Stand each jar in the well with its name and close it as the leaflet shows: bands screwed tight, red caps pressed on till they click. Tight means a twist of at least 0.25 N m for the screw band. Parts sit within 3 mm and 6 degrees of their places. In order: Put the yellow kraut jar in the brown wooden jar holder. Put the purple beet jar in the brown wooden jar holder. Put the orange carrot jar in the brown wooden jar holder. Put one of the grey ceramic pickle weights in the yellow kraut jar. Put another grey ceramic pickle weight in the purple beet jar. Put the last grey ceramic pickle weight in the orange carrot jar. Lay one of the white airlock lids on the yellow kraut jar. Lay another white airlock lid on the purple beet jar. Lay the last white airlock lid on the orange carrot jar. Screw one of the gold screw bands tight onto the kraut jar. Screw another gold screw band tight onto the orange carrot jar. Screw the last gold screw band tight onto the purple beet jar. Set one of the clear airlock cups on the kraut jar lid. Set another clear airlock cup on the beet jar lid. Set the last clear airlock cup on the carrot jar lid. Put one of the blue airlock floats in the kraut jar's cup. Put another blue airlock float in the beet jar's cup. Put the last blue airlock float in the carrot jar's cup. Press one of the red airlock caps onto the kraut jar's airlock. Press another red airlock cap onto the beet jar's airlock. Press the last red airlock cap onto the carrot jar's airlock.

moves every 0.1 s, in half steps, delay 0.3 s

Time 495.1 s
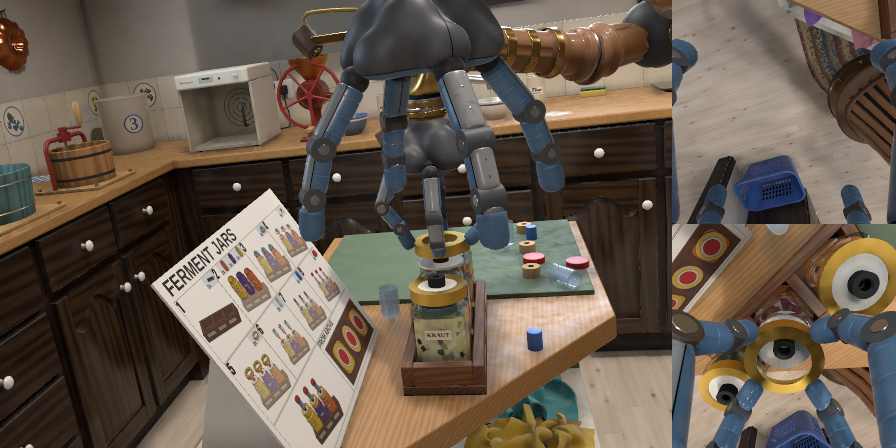C515 R525577497500600500598500482072t500454678i546500678m500545678r455500678e624516531 L513535393500600500477500597195t500610679i610500679m500390679r390500679e609500414

R503514500
R503510500
hold
hold
R503500500500540500500
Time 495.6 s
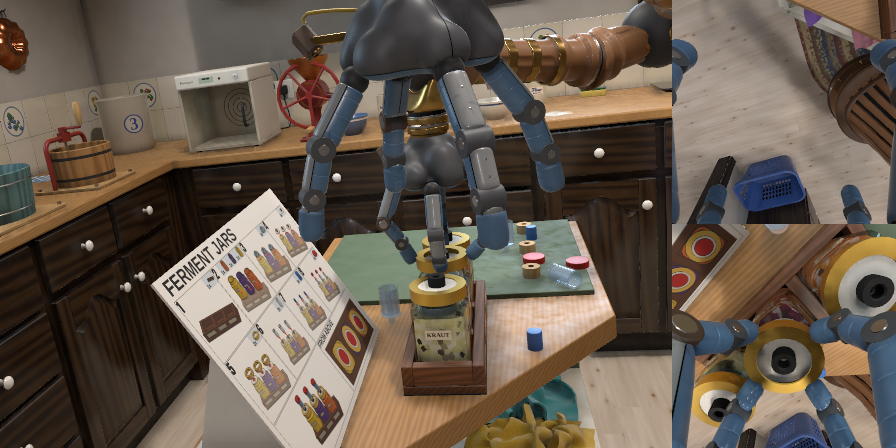C515 R525583497500600500598500482072t500454678i546500678m500545678r455500678e625516531 L513535393500600500477500597195t500610679i610500679m500390679r390500679e609500414

R503500500499580499500
R503500500499592499500
R503500500501592499500
R503500500501590499500r516499494
R503500500500590500500
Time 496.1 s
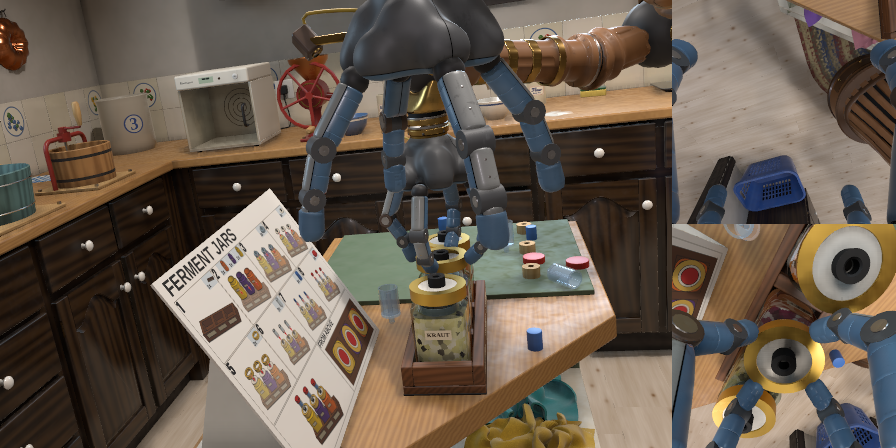C515 R525583497500600499584500445072t500454678i546499678m500545678r455500678e625516531 L513535393500600500477500597195t500610679i610500679m500390679r390500679e609500414

R503500500500592500500
R503500500500592500500
R503500500499592499500
R503500500499592499500
R503500500499592499500
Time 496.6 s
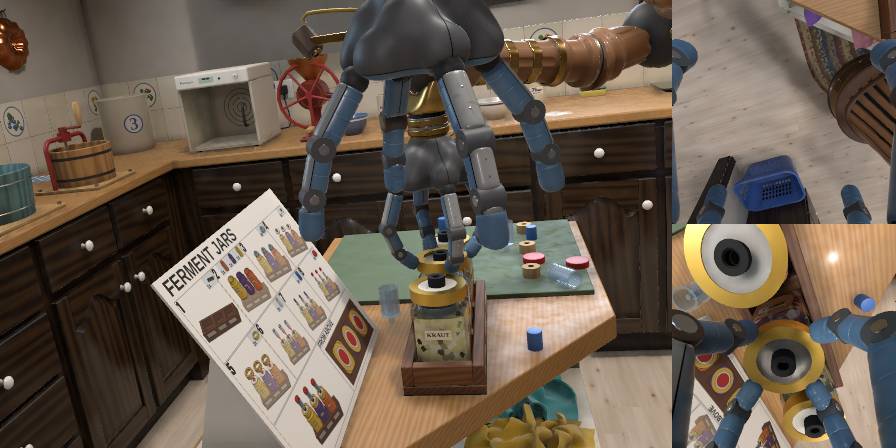C515 R525584497500600500510500401072t500454678i546499678m500545678r455500678e625516531 L513535393500600500477500597195t500610679i610500679m500390679r390500679e609500414

R503500500500592500500
R503500500501592499500
R504500498499592499500
R503500500499592499500
R503500500500592500500
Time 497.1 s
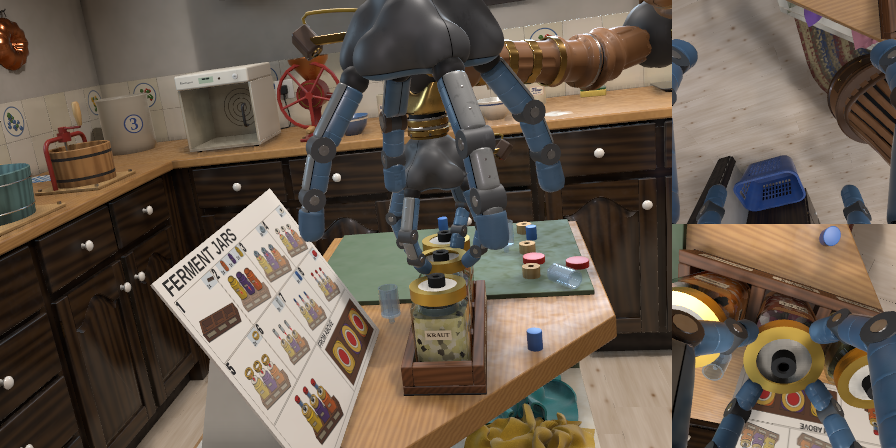C515 R525584497500600500429500430072t500454678i546500678m500545678r455500678e625516530 L513535393500600500477500597195t500610679i610500679m500390679r390500679e609500414

R503500500500592500500
R504500498500592500500
R503500500500592500500
R503500500499590501500
R501500499499592501500
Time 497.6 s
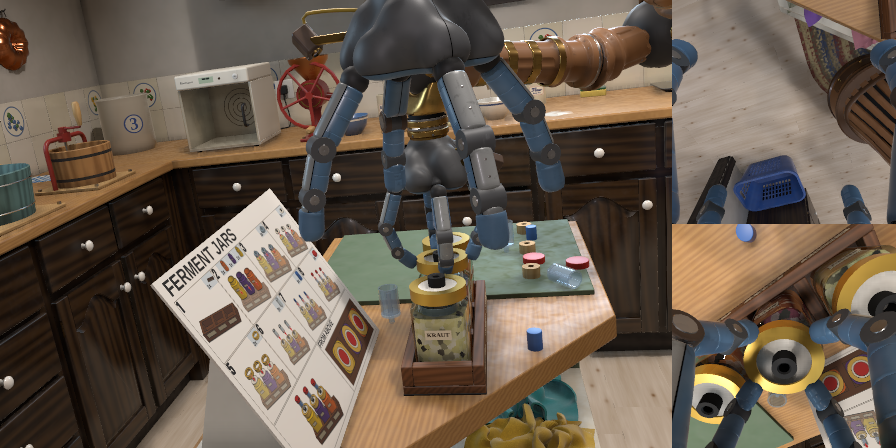C515 R525584497500600500401500512072t500454678i546500678m500545678r455500678e625516530 L513535393500600500477500597195t500610679i610500679m500390679r390500679e609500414

R501500499499592499500
R501500499499592499500
R503500500500592500500
R503500500500592500500
R501500499500592500500
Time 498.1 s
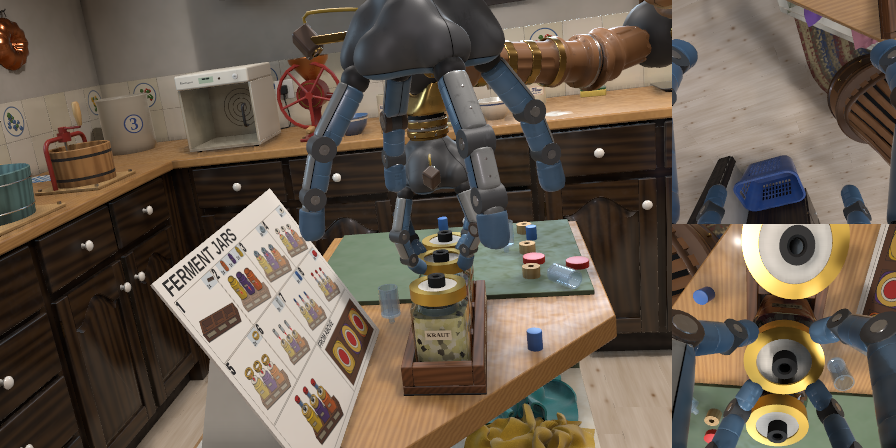C515 R525584497501600500447501585072t500454678i546500678m500545678r455500678e625516530 L513535393500600500477500597195t500610679i610500679m500390679r390500679e609500414

R501500499500592500500
R503500500500590500500
R503500500500590500500
R501500499500592500500
R501500499500580500500
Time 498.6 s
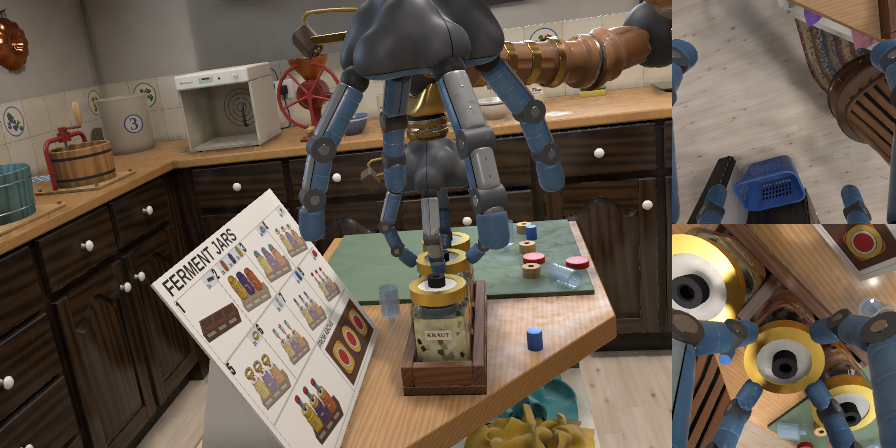C515 R525584497501600500533500595071t500454678i546500678m500545678r455500678e625516530 L513535393500600500477500597195t500610679i610500679m500390679r390500679e609500414

R503500500500544500500
R503500500500514500500
hold
hold
Rt500507498i490499497m499489497r511500497
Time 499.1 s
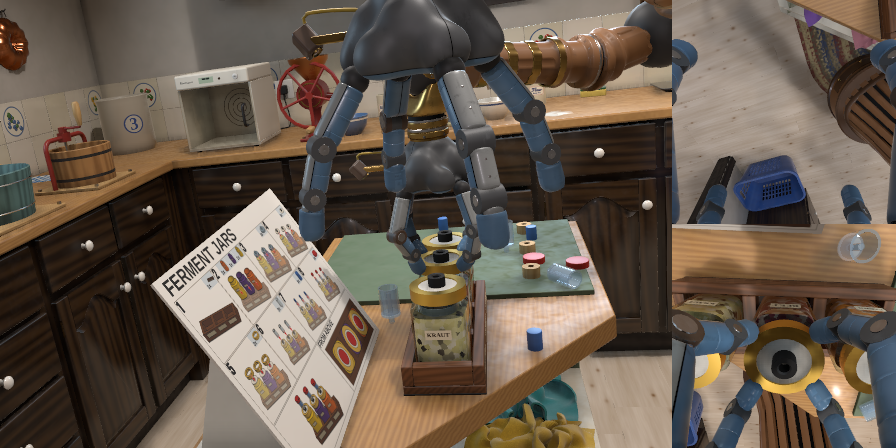C515 R525584497500600499583500556072t500454678i546500678m500545678r455500678e625516530 L513535393500600500477500597195t500610679i610500679m500390679r390500679e609500414

Rt500502499i497500499m500497499r503500499
Rt500499500i501500500m500501500r499500500
Rt500499500i501500500m500501500r499500500
Rt500498500i502500500m500502500r498500500
Rt500498500i502500500m500502500r498500500
Rt500494500i505500500m500506500r494500500
Rt500495500i505500500
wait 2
R501492501
R501476501
